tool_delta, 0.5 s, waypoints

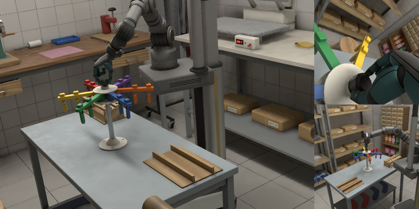R -256 494 1630, 0 100 0, -99 0 14, 18, tips 14 18 104, 12 60 105, 5 37 53. Base. Camera 775, -3 35 94, 100 9 0

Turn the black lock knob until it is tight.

R500500499500500556485t501517496i503483496m500500501
